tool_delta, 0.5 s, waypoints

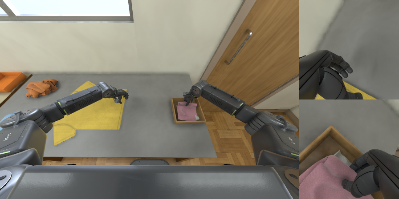R 267 612 386, 0 90 -43, 0 43 90, 0, tips 14 37 102, 18 49 104, 3 49 105, -10 45 103, -23 46 92. L -188 593 413, -5 100 -7, -57 -9 -82, 40, tips 12 -13 104, 18 -66 105, 3 -66 105, -11 -65 102, -23 -67 92. Base. Head 0 54. Camera 1445, 0 82 58, 100 0 0

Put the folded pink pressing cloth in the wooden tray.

R499522502499500500501t501507497i500494498m500497499r500501500 L500500500500500500501t500500500i500500500m500500500r500500500l500500500 B500500500
